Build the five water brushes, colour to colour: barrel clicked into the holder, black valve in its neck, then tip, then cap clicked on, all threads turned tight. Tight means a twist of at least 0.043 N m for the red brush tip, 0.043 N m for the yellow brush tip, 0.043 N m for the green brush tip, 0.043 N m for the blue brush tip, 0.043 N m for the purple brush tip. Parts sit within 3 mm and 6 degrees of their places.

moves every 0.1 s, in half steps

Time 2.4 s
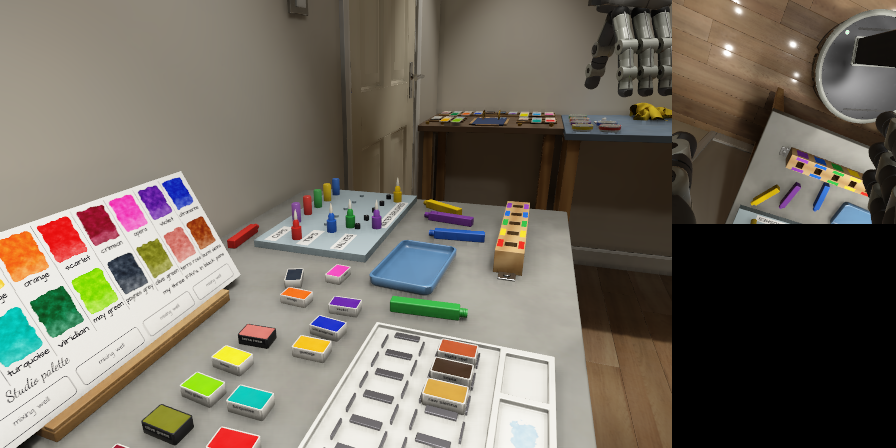C520 R627510458500600500493500400152t500408676i530590678m500590678r470590678e593375392

hold
Ri500503499r500503499
Ri500513494r500513494
Ri500520490r500520490
Ri500528482r500528482
Ri500522485r500522485
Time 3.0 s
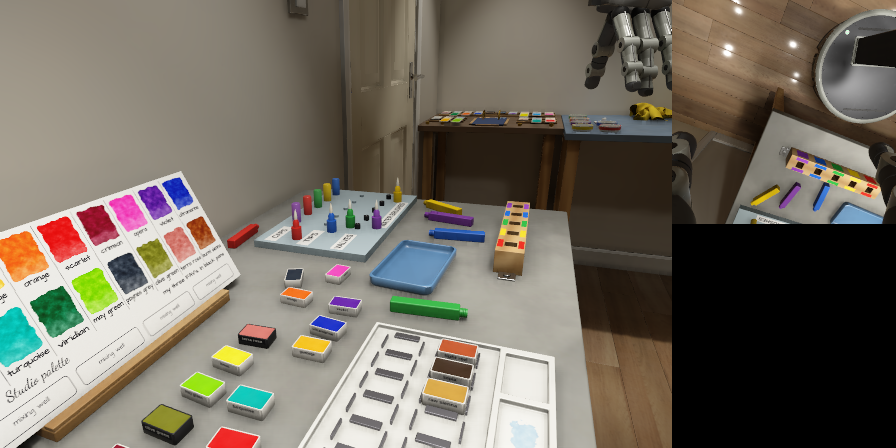C520 R627510458500600500493500400152t500407676i530614666m500590678r470614666e593375392

Ri500515489r500515489
Ri500507494r500507494
hold
Rt500501500i500501499m500499500r500501499
R490502499500490500500t500509500m500491500
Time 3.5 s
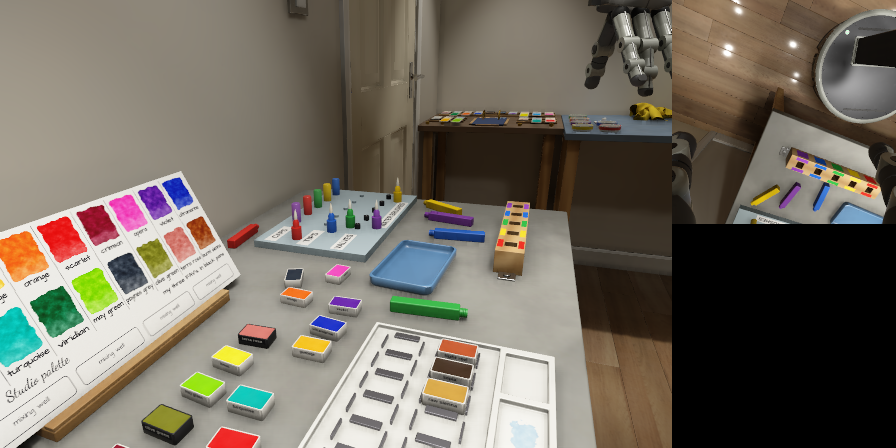C520 R626510458500600500494500400152t500408676i530621660m500589678r470621660e593375392

R473506497500472500500t500512500m500488500
R450510495500448500500t500511500m500489500
R429514492499428501500t500509499m500490499
R418518492499418501500t500508499m500489499
R415518492500414500500t500507500m500489500
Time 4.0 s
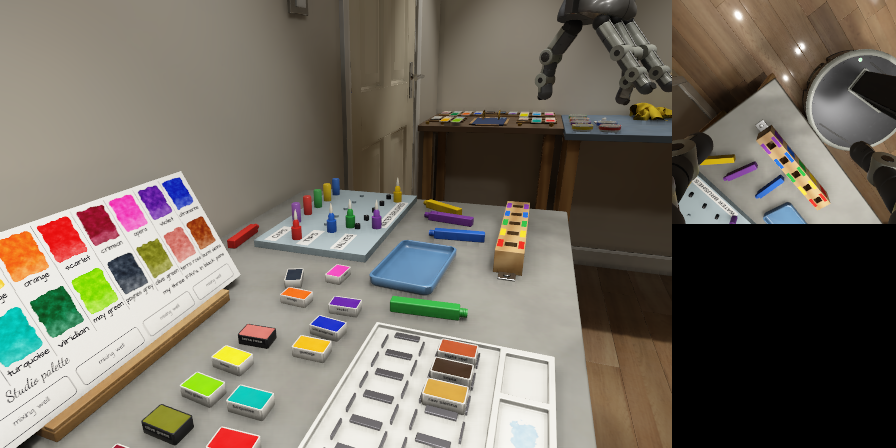C520 R609514457500600499553499415123t500424676i530622659m500570678r470622659e591374390

R418518492500414500500t500506500m500495500e498498496
R418518492499414501500t500507500m500495500
R418518492499414501500t500508500m500496500
R415518492499414501500t500501501i500502498m500492501r500502498
R413518491499414501500t500516501i500499501m500469498r500499501
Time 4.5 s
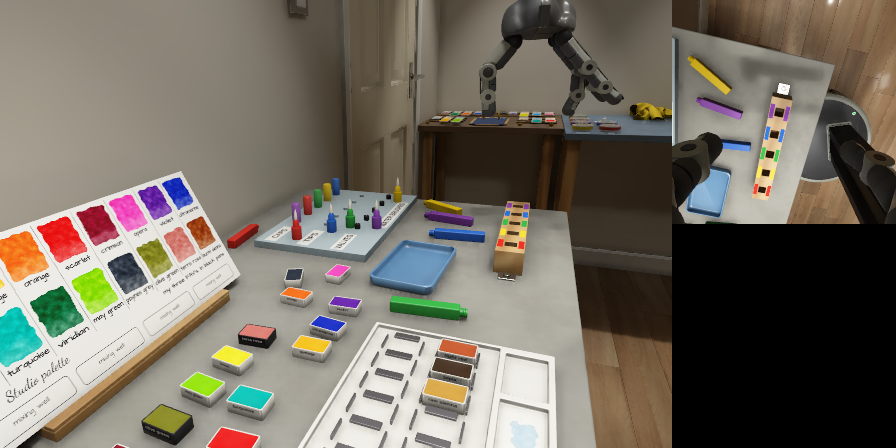C520 R586519454501600498599499483107t500431677i530622659m500561679r470622659e589375390

R416518491499414501500t500502500i500502498m500500499r500502498
R416520491499414501500t500502499m500507500
R415520492499414501500t500499498m500515500e488514516
R415518492500414500500t500499499i500504496m500507500r500504496e489516517
R418518492500414500500
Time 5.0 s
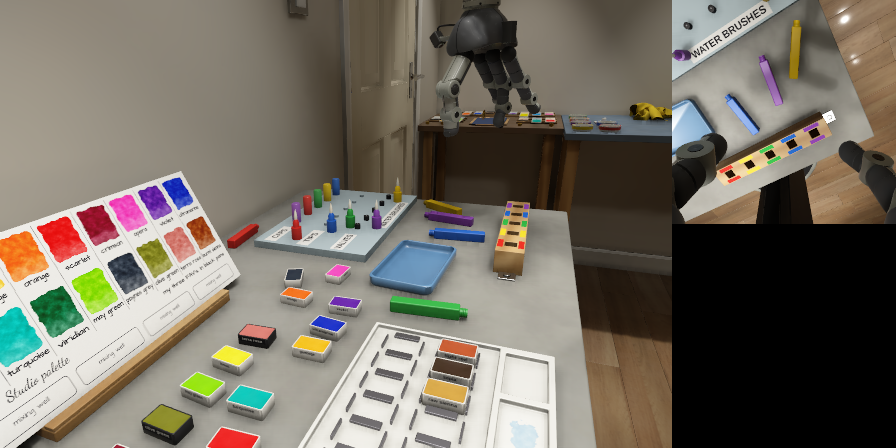C520 R562524452503600498578499563103t500436676i530622660m500562678r470622660e584379394

R416520491499416501500
R415520490500414500500
R415520492500414500500
R415520492500414500500
R418520492500414500500
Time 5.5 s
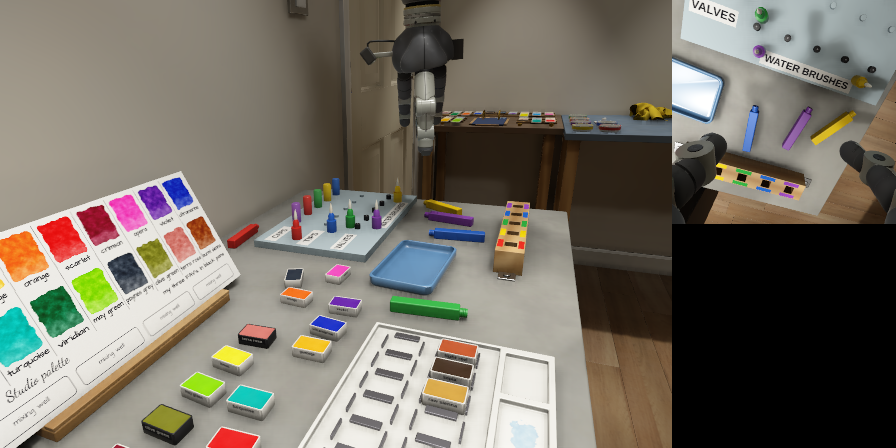C520 R539530450504600501505499600104t500435676i530622659m500562678r470622659e577385399

R416520491500414500500
R416520491500414500500e477532522
R416522491500414500500e478534524
R418522492501414501500e475536521
R416522491501414501500e474538520
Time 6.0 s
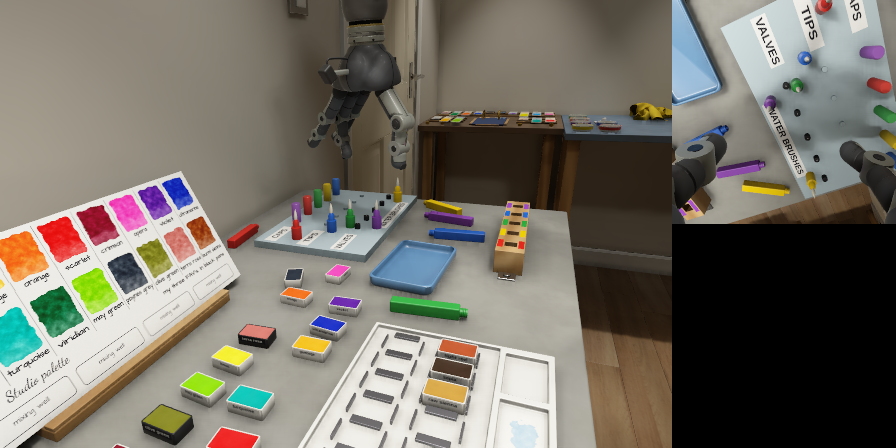C520 R515536448503600503428500570104t500435676i530622659m500562678r470622659e570395405

R416522491503414500500e474540520
R418522492503414500500
R418522492501414501500
R416524491501414501500
R416524491501414501500
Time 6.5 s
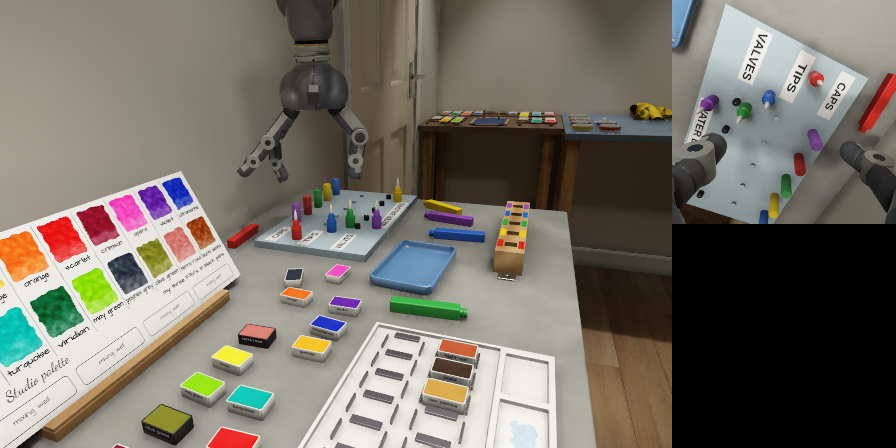C520 R492542445499600505400500493104t500435676i530622659m500562678r470622659e562408410

R416526491501414501500
R416526494501414501500
R418528492500414503500
R418530492500414503500
R419532494500416503500
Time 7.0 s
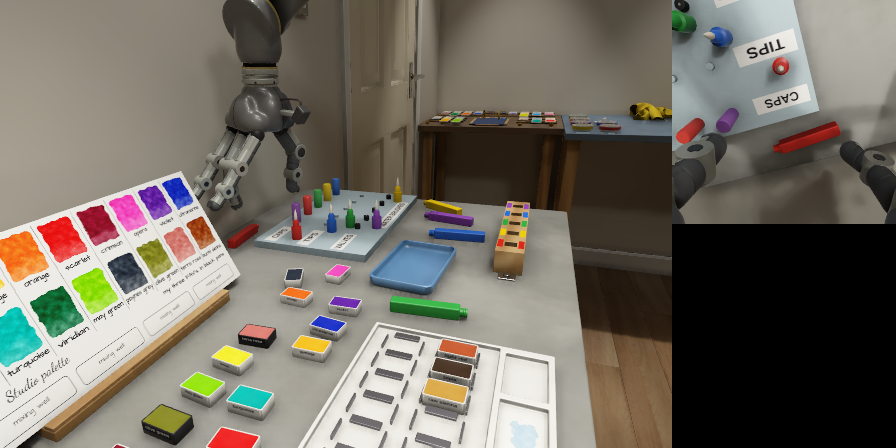C520 R468550443495600502438499421104t500435676i530622659m500562678r470622659e552427413

R432534494501428501500
R452534496503448503500
R471524496502470504500
R490510499500488503500
hold
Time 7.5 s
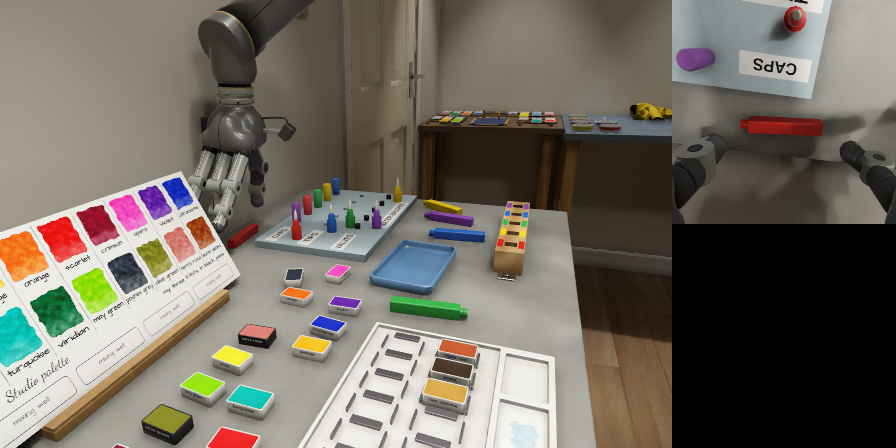C520 R459556443493600501469498405104t500435676i530622659m500562678r470622659e545440412

hold
hold
hold
R500514500
R500528500
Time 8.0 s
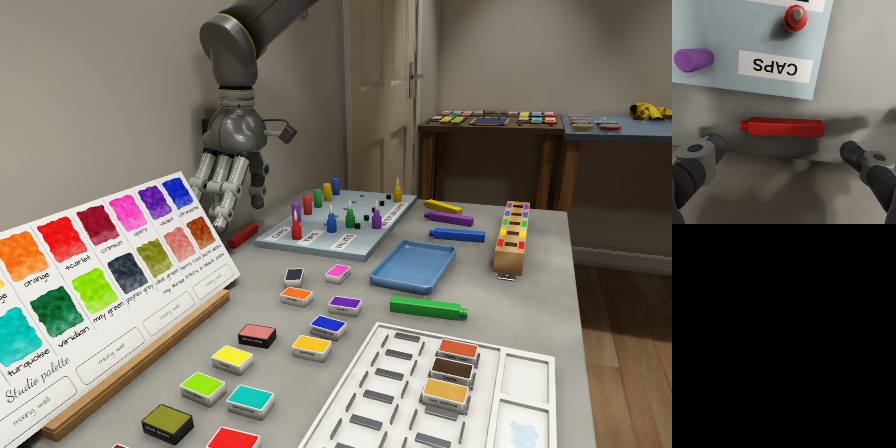C520 R459558443493600501468498405104t500435676i530622659m500562678r470622659e545441412

R500538500501500499500e494530500
R501540501t500503500i500503497m500497500r500503497e496532502
R501532499t500506500i500501499m500495500r500501499
R500520500t500502500i500503497m500497500r500503497
Rt500503500i500502498m500497500r500502498
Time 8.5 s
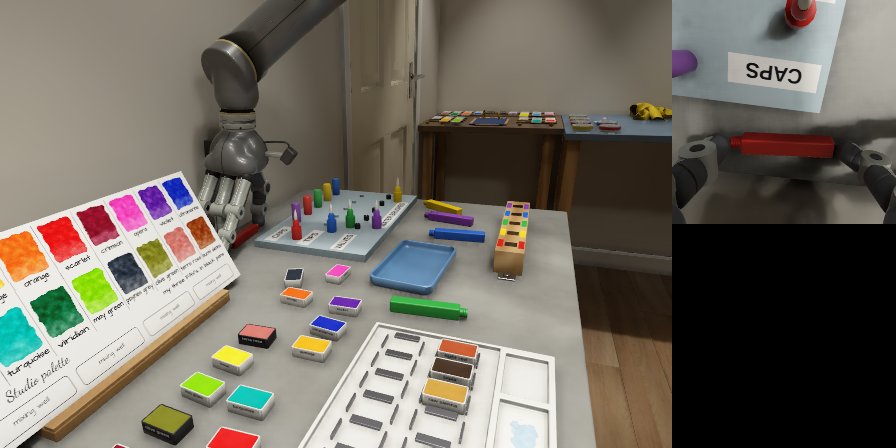C520 R459567443493600501468499405097t500439676i530621660m500559678r470621660e544448412

R501502499t500499500i500505496m500501500r500505496
hold
Ri500504496m500501500r500504496
Rt500504500i500501499m500496500r500501499
Rt500505500m500495500
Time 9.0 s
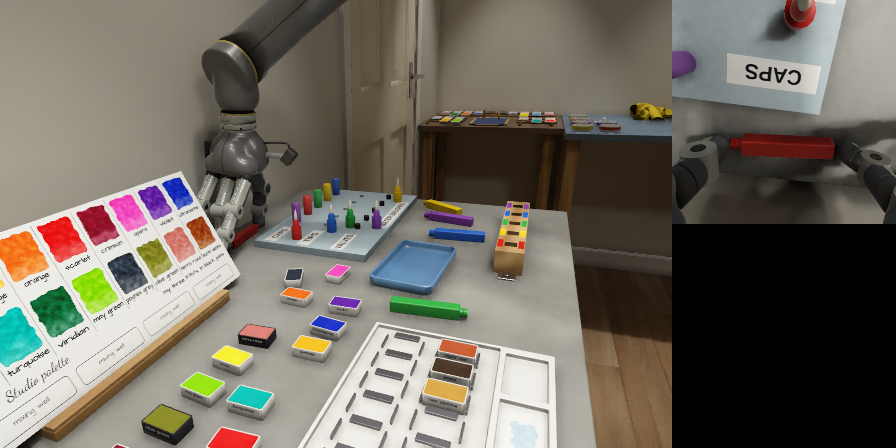C520 R459567443493600501468499405095t500440676i530625657m500558678r470625657e544448412

R500500500
Rt500503500m500495500
Rt500501500i500498502r500498502
Ri500495504r500495504
Rt500502500i500494505m500495500r500494505
Rt500503500i500495504r500495504
Ri500493505r500493505
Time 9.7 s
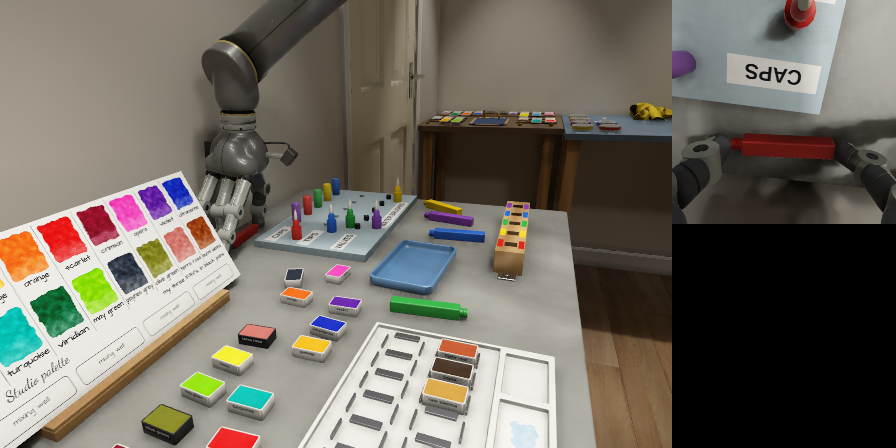C520 R459567443493600501468499405091t500441676i530619662m500555678r470619662e544448412

Ri500493505r500493505
hold
R500498500i500496503m500495500r500496503
R500490500
R500478500
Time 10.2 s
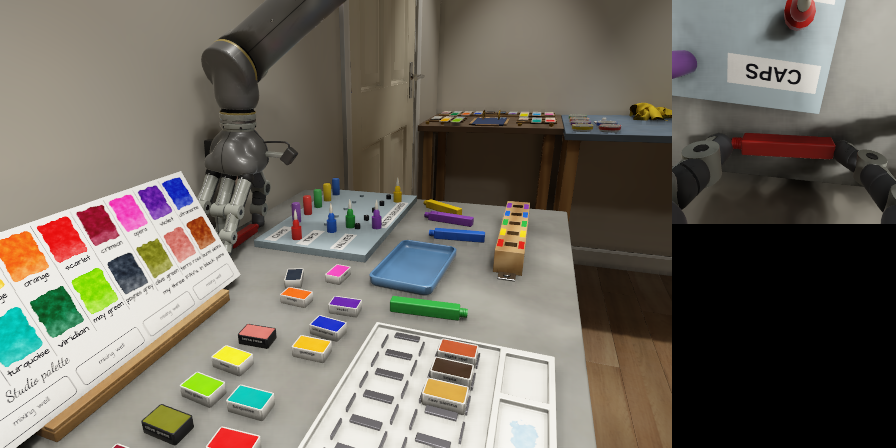C520 R459566443493600501468499405091t500441676i530612667m500555678r470612667e544447412

R500460500
R500444500
R500422500
R500404500
R500394500
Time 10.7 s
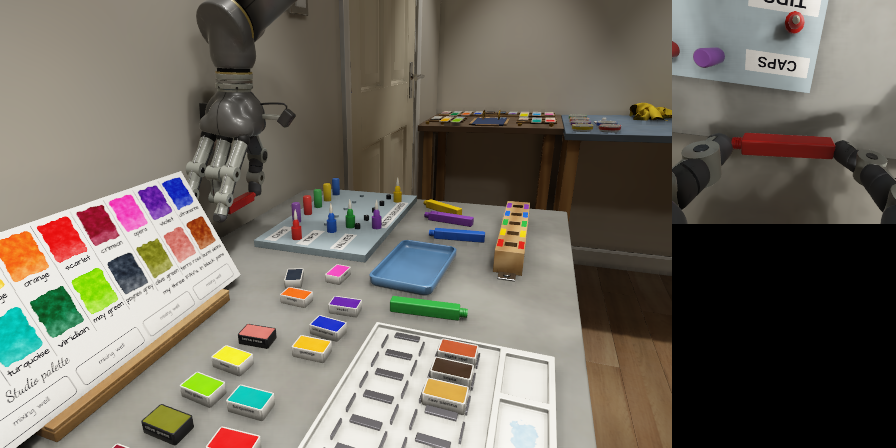C520 R459548443493600502468499405091t500441676i530611668m500555678r470611668e547434412

R501394499
R503396494e521442492
R506404484499498499500
R518440454499492499500
R531484422500486500500
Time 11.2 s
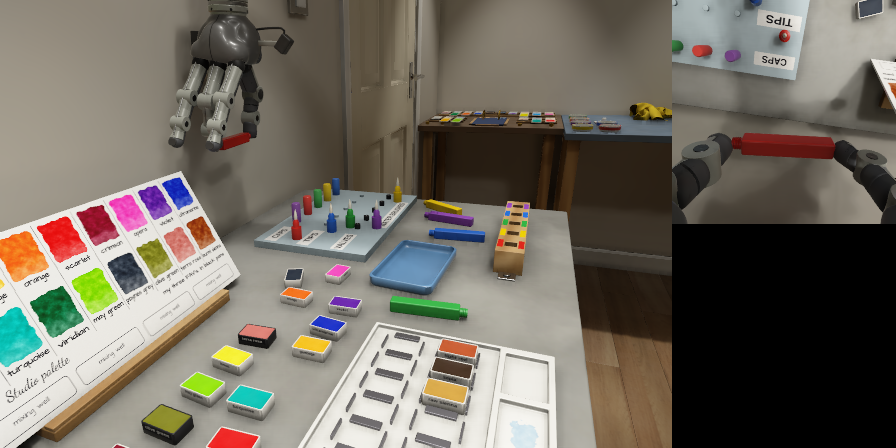C520 R461523438493600501471499404091t500441676i530611668m500555678r470611668e553416409

R536524413500486500500
R535548418499486499500
R532566424499486499500
R529572427499486499500e497506503
R527574432500488500500e490516505
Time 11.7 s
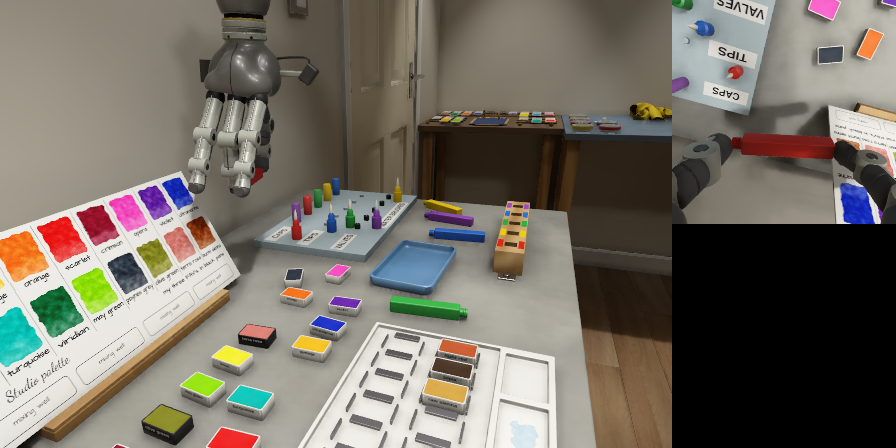C520 R470536415493600500485499401091t500441676i530611668m500555678r470611668e556411408

R524578438500490500500
R523586445499490499500
R521588451499490499500
R515580465499494501500
R508566480
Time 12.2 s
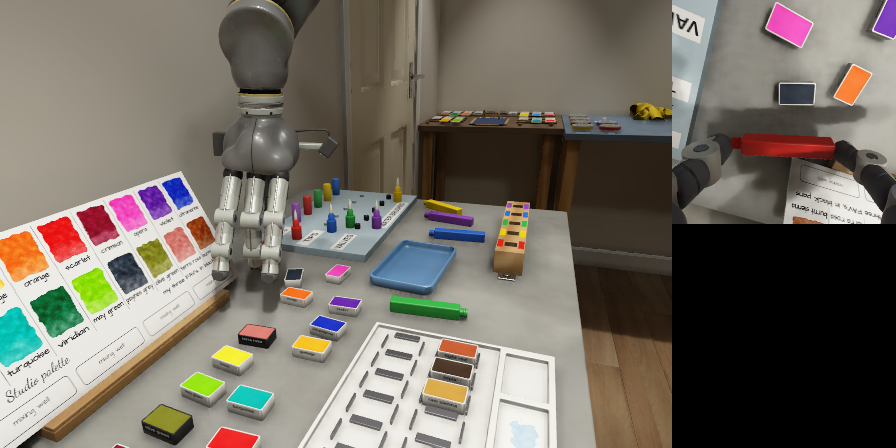C520 R476559401493600499493499400091t500441676i530611668m500555678r470611668e549419407

R505548491500498500500
R501530499
R500514500
hold
hold
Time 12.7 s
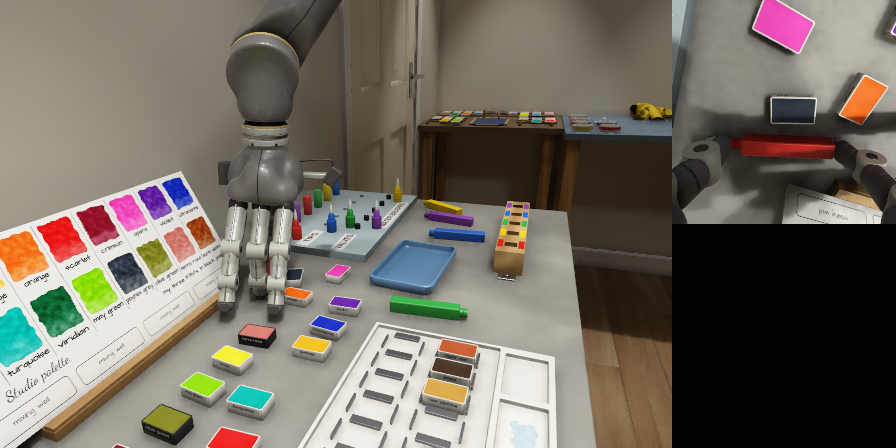C520 R477566400493600499494499400091t500441676i530611668m500555678r470611668e546424407

Rt500502500m500497500
R500500500500498500500t500501500m500499500
Rt500499500m500501500
R500496500500502500500t500498500m500502500
R500478500t500496500m500503500
R500456500t500495500m500504500
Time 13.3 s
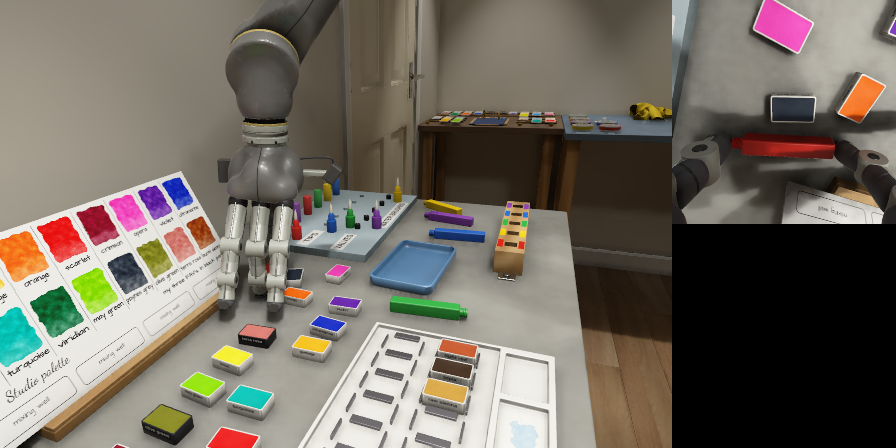C520 R477565400493600499493499400094t500439676i530611668m500557678r470611668e547422407

R500428500i500507495m500506500r500507495
R501408499t500506500i500514489m500496500r500514489e537444498
R500396500t500515500m500488500
R501394501500504500500t500514500m500489500
R500396500500522500500m500488500
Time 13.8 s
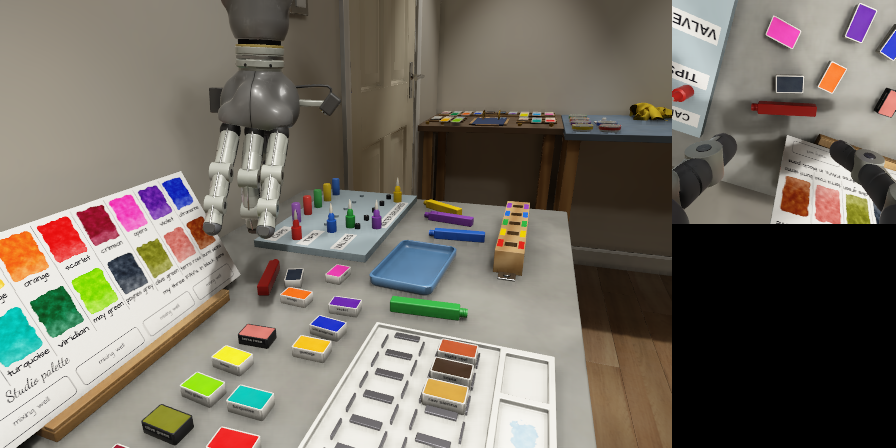C520 R477540400493600500492499400081t500447676i530624658m500551678r470624658e556406405

R500402503499544499500m500488500
R500424503499566499500t500508500m500488500
R499450504499582499500t500511500m500488500
R499470504499588499500t500512500m500488500
R499482504499588499500t500512500m500487500e490484472
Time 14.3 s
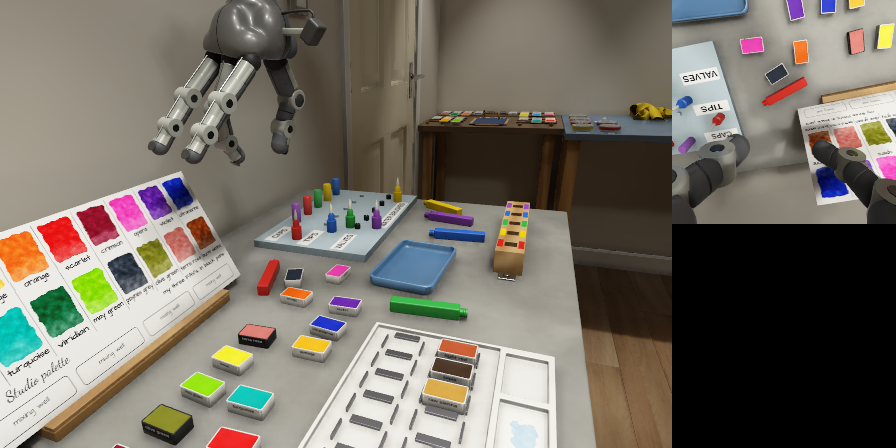C520 R477521401494600503434498425053t500458676i530625657m500535678r470625657e560393395

R500490506500586500500t500512500m500494500e488490475
R502496507500586500500t500513500m500494500
R499500504500588500500t500503499i500499501m500496499r500499501
R499502504500588500500t500502499i500494505m500492498r500494505
R499506504500586500500t500502499i500499500m500498499r500499500
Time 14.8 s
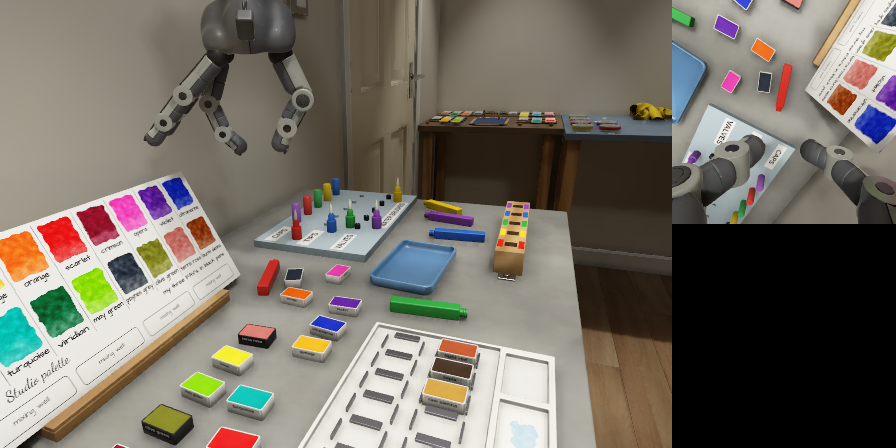C520 R477520403498600506400498500031t500470676i530623658m500524678r470623658e555391387

R500510506500586500500t500505499i500497502m500497499r500497502
R500514506500586500500t500502500i500504497m500502501r500504497e480508487
R500514506500588500500i500502499m500499500r500502499
R500516506500588500500t500501500i500497503m500497500r500497503
R500518503500586500500t500500501i500500499m500499500r500500499
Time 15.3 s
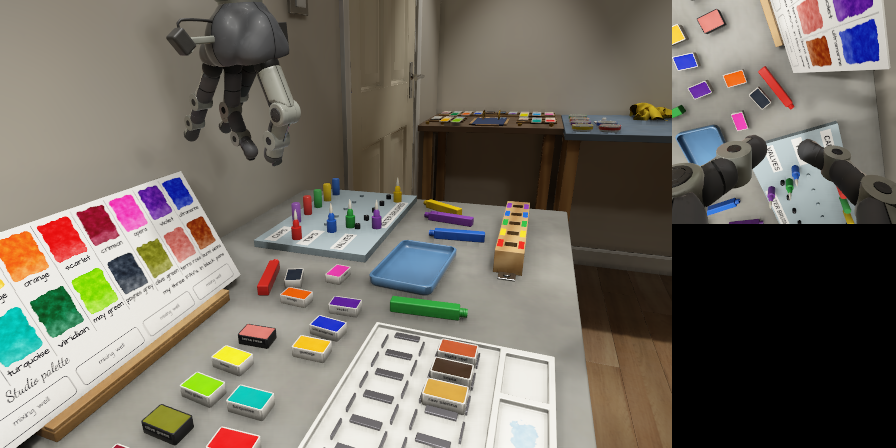C520 R477524404504600505434499575026t500472675i530623658m500522677r470623658e549393382

R500520506501586501500t500502500i500498502m500497500r500498502
R500522506501588501500t500501501i500503497m500503501r500503497
R500524506500588500500t500501500e481516494
R500526506500586500500i500501499r500501499e484518496
R500530506501586501500i500504496r500504496
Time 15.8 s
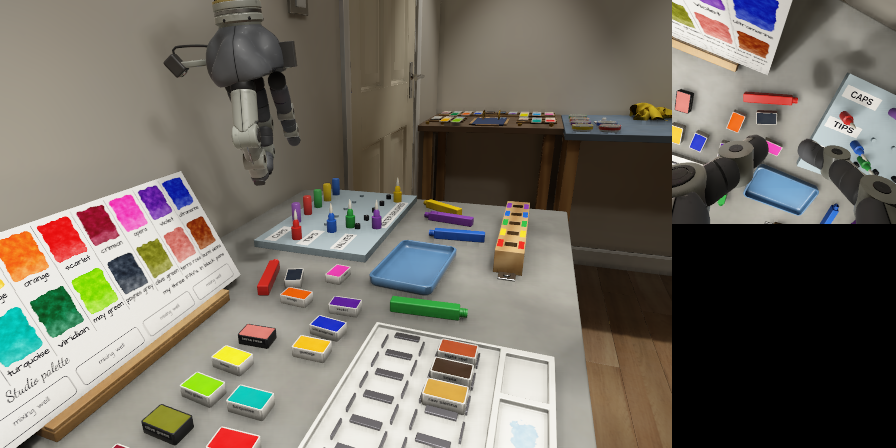C520 R477531406507600501513498599026t500474676i530621660m500523678r470621660e543397379

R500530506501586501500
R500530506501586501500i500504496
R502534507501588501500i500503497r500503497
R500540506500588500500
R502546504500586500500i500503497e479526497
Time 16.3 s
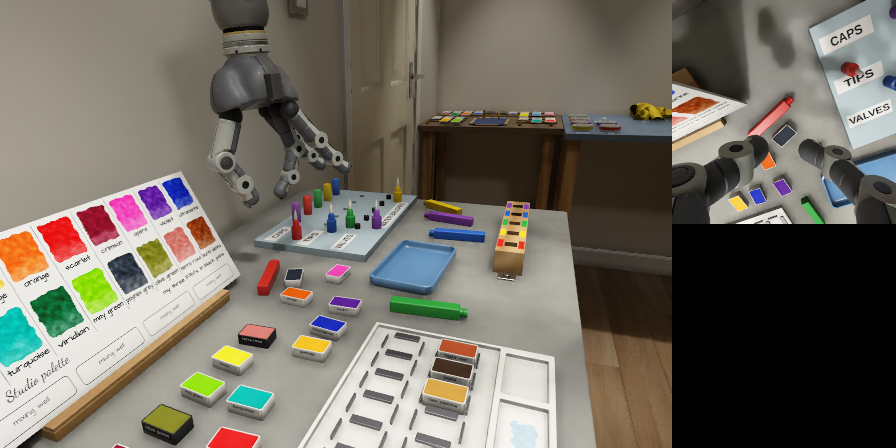C520 R477540407505600496583498556027t500474676i530621660m500524678r470621660e537403376

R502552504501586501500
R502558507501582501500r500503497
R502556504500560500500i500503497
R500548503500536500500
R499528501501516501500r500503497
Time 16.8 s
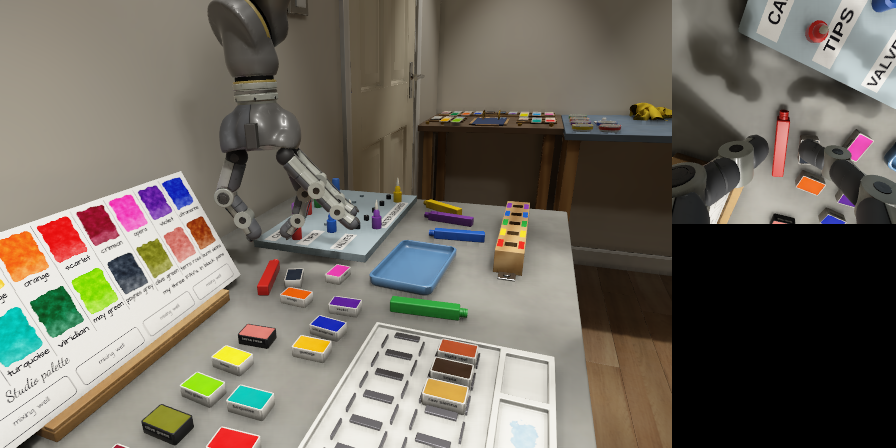C520 R477555408502600494600497495027t500474676i530620661m500524678r470620661e530412375

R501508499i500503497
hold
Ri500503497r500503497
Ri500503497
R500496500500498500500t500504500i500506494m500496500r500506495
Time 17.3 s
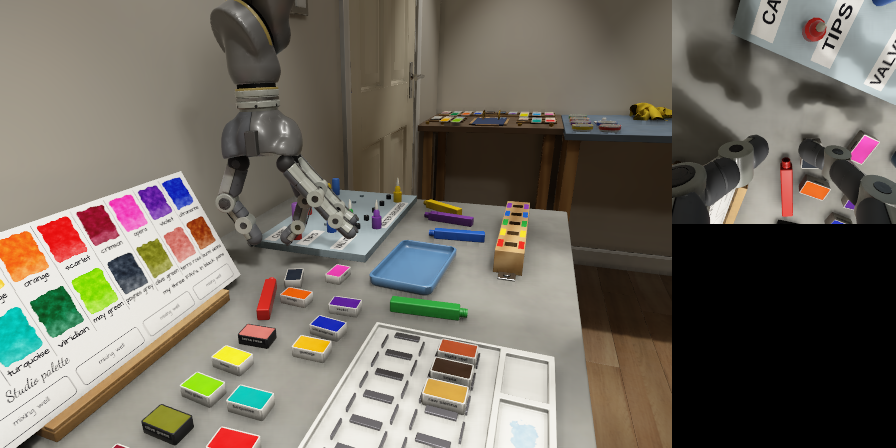C520 R477556408502600495600498493027t500474676i530618663m500524678r470618663e530413375

R500478497500488500500t500508500m500493500
R500458494500474500500t500503499i500505495m500495498r500505496
R500446492501448499500t500502500i500506494m500497500r500503497
R500444489501424499500t500504500m500496500e526464505
R501450487501414499500m500497501
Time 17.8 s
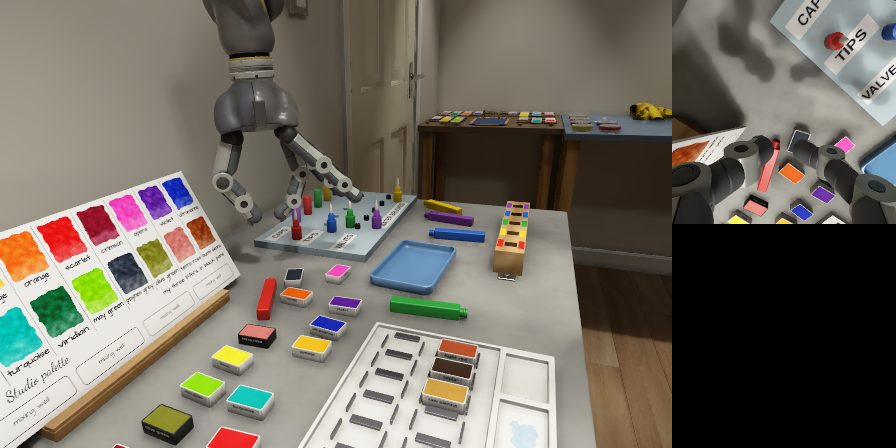C520 R477545406504600497595498532016t500479675i530618662m500518678r470624658e535405374

R501458487500412500500m500496500
R499464486500412500500t500501500m500499500
R501468487501412499500t500502499i500504497m500495498r500496503
R502472486501414499500t500502500i500506495m500499500r500501500
R502474486500414500500i500505496m500497499r500499501e523478513
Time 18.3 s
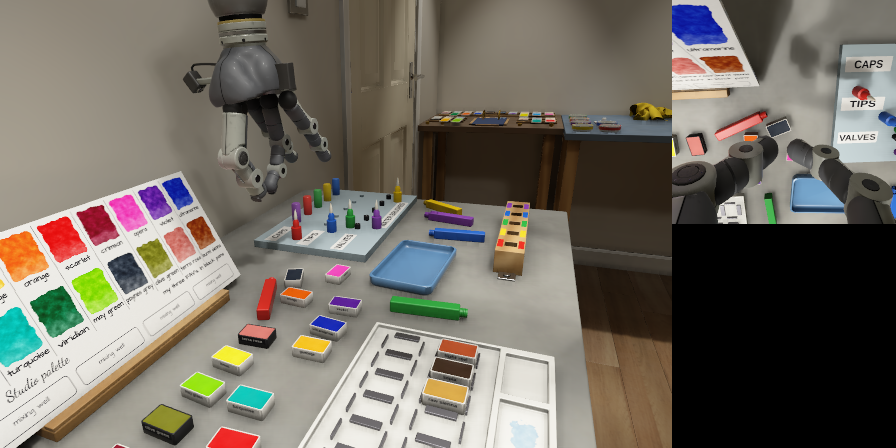C520 R477535403505600502539497592006t500483675i530621660m500513677r470622659e541398375

R502476486500414500500t500502500i500499500m500498500r500496504e525480517
R500478489500412500500i500502498m500501501r500501499
R501482487500412500500t500502499i500499500m500498499r500499500
R499482486499414501500t500500501i500503497m500502501r500503497
R502484486499414501500
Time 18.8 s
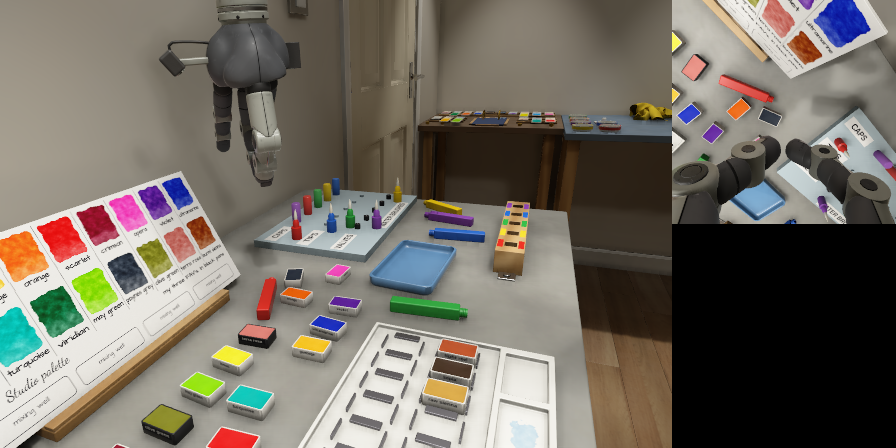C520 R477529399501600505456496590003t500485675i530622658m500512677r470622659e547393379

R502486489500412500500
R501488487500412500500e524494527
R501492487499414501500
R502494489499414501500
R501496487499412501500
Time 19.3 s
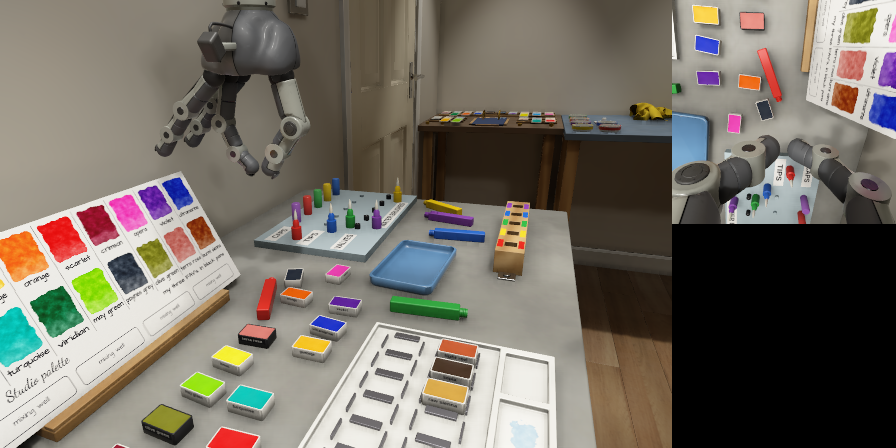C520 R478526396496600503404495527006t500484676i530624657m500513678r470624657e554391386

R501498487497412500500
R501502487499414499500
R501506487500414500500
R501512487497412500500e510524536
R501516487497412500500e507530539
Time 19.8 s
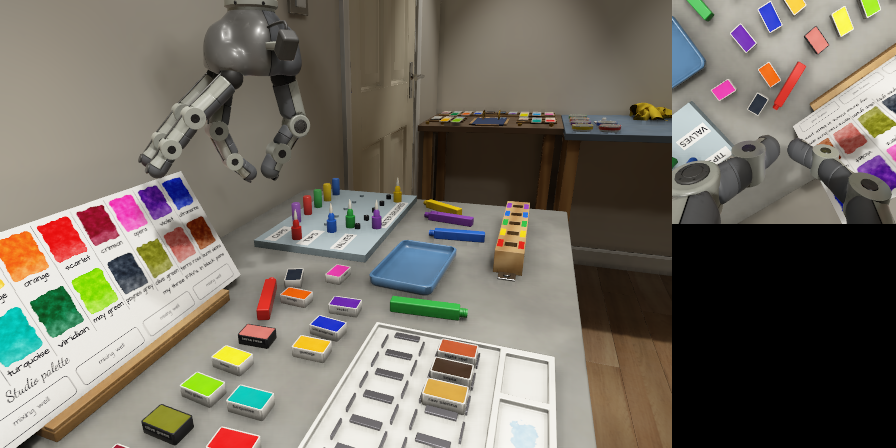C520 R478527392495600498417495445006t500484676i530624657m500513678r470624657e557395394

R501522490499414499500e500532535
R500534489500412500500
R499548486500414500500
R500570489499424499500
R500586492499436499500
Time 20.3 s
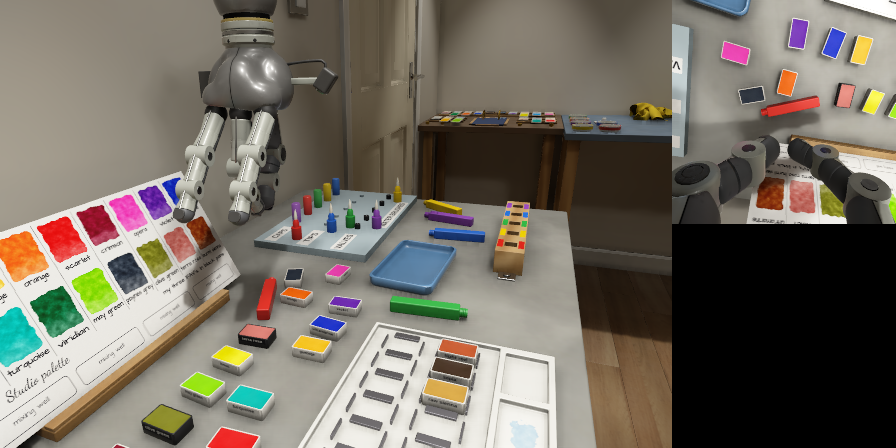C520 R478539388499600495483495402006t500484676i530624657m500513678r470624657e554407403

R500578494500460500500
R500556497501484501500
R501528499
hold
hold
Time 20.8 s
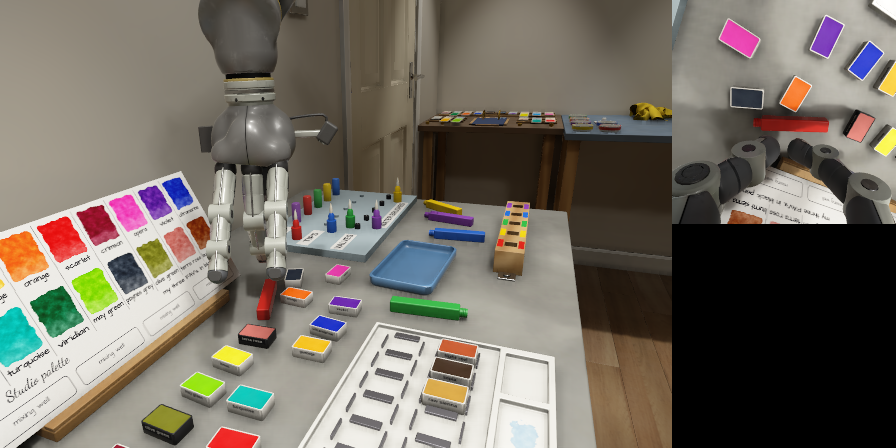C520 R478552388500600495501495400006t500484676i530624657m500513678r470624657e549415404

hold
hold
R504518498
R506538497e493528510
R504544498e491532510
R503540500499500501500e490526505
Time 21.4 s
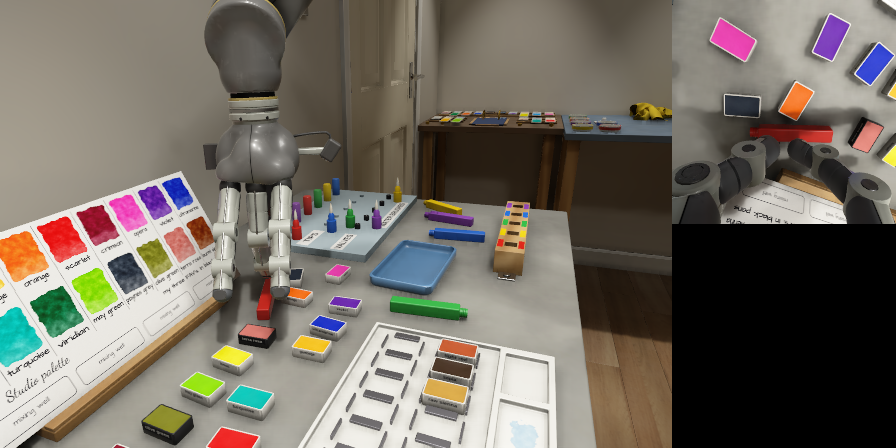C520 R479559387500600495501495400006t500484676i530624657m500513678r470624657e547420406

R501528499
R500518497
hold
R500506500
Rt500499500
hold
R500506500
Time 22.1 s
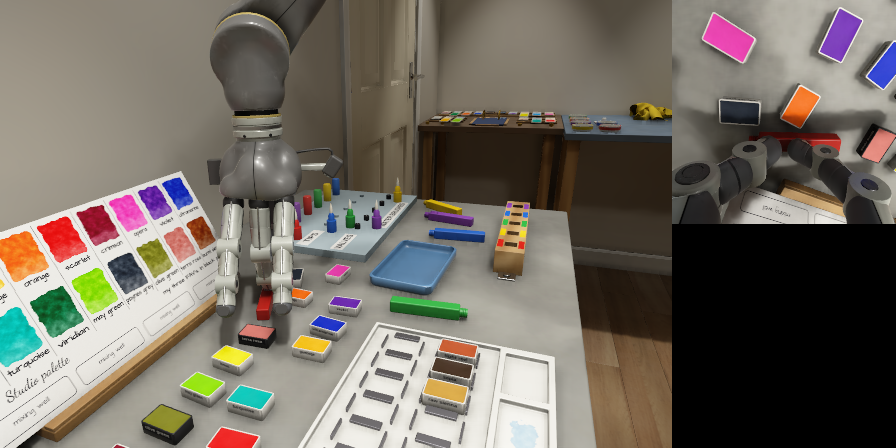C520 R479562388500600495501495400005t500486675i530624657m500513678r470624657e546422406

R498504511t500498501
R495504523
R494504533t500497502
R493504537t500496502
R495504538t500495502
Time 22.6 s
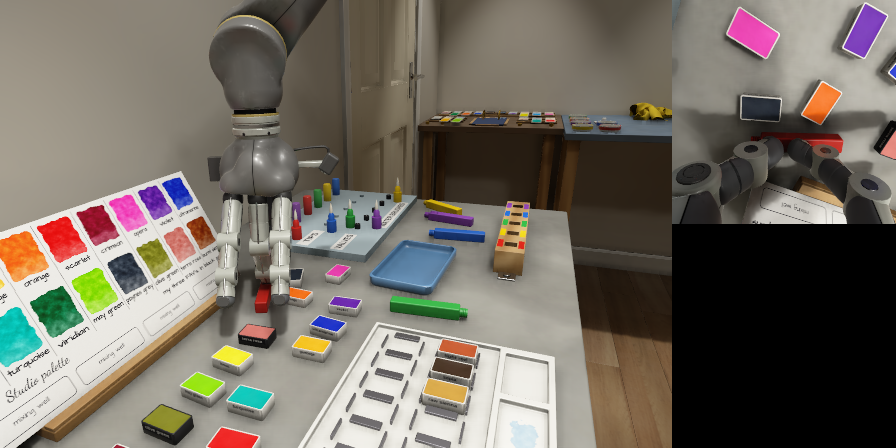C520 R477563393500600494501494400003t500487675i530624657m500513678r470624657e547424408

R495504538t500494502
R495504538t500493503
R493504537
R494504536t500493503
R494504533t500493503
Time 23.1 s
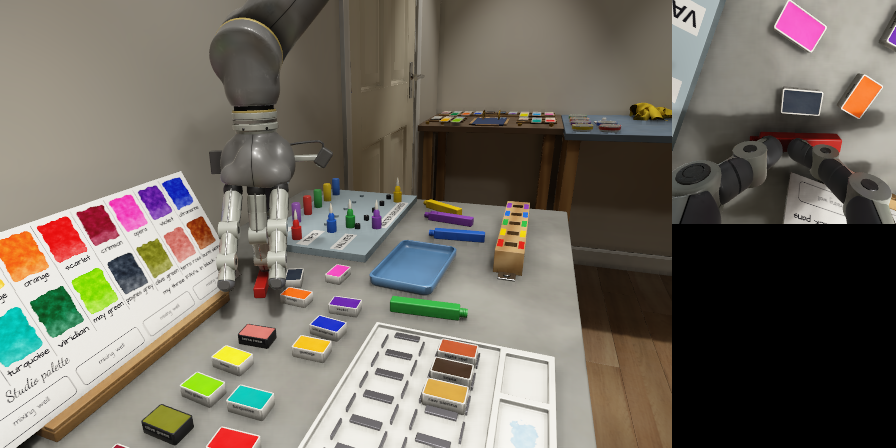C520 R476562403500600494501494400004t500486675i530624657m500513678r470624657e549427410

R497506521t500492503
R500506508
hold
Rt500492503
R502502504t500491503
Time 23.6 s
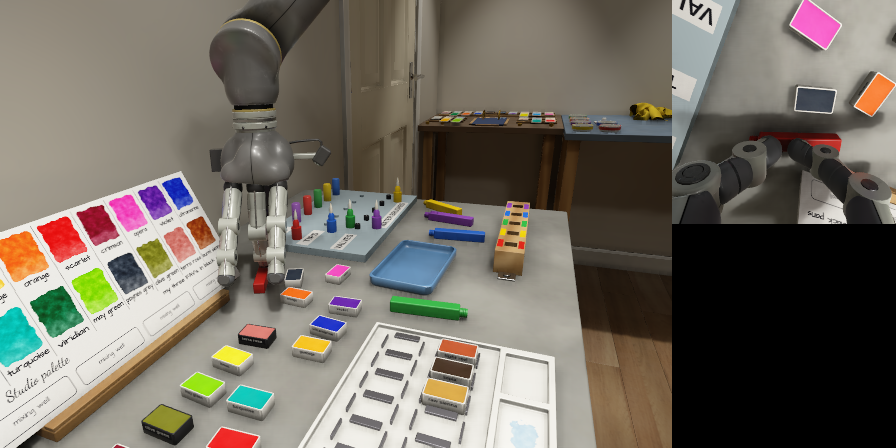C520 R475562405500600494501494400004t500486675i530624657m500513678r470624657e549428411

R503484503
R501460501
R500426500t500501499e523456499
R500404500t500501498m500504500e528442496
R501396501500502500500t500495498m500511500e529436489
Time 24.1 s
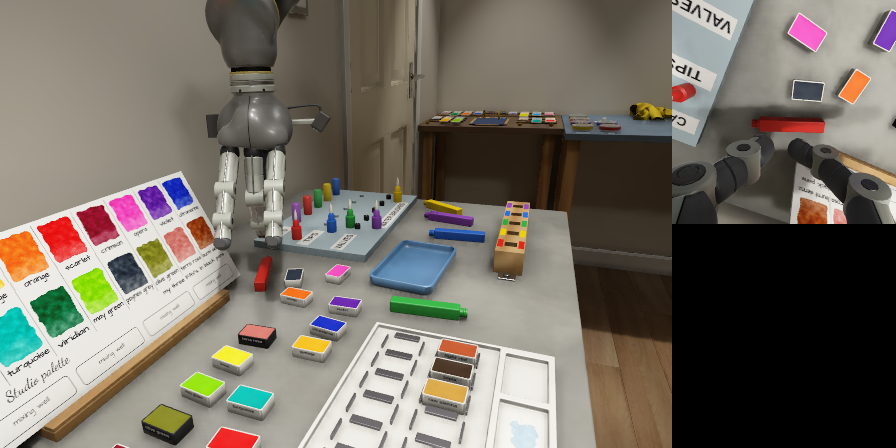C520 R475548406499600495501495400011t500479677i530624657m500514678r470624657e554418410

R500396500499508499500t500494499m500510500e528438485
R500402500499532499500e526442480
R500412500500558500500e523442475
R500436500501574499500e516452474
R499458501500582500500
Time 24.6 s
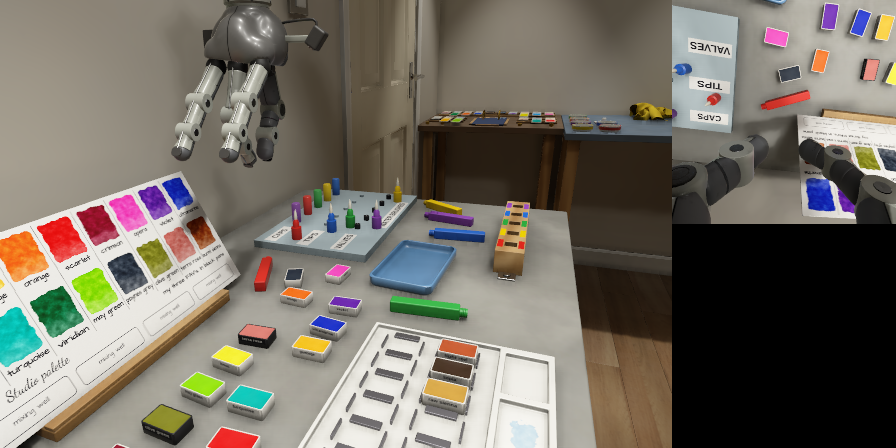C520 R475523406497600496463495407027t500474676i530624657m500524678r470624657e561402404

R500478503500586500500
R500486503500586500500
R499492501500586500500
R499498501501586499500
R500504503501586499500
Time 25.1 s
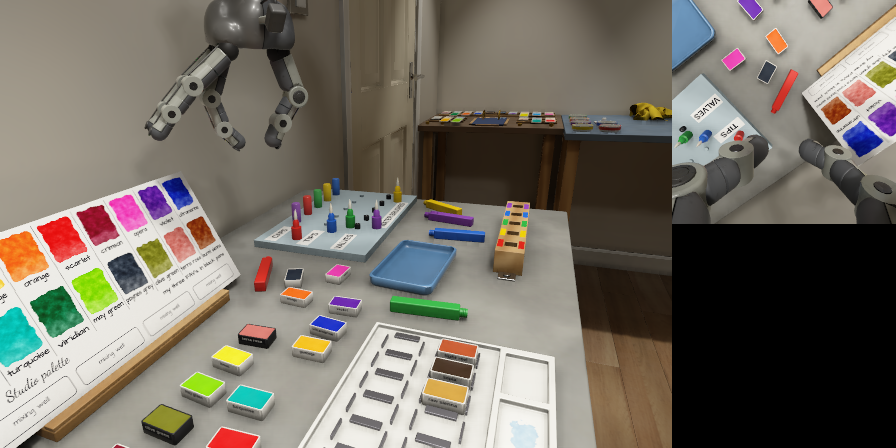C520 R475519407495600500406495466027t500474676i530624657m500524678r470624657e559394396

R500506500501586501500
R500508500501586501500e483494474
R499510501501586499500e481500477
R499514504501586499500
R499516501501586499500
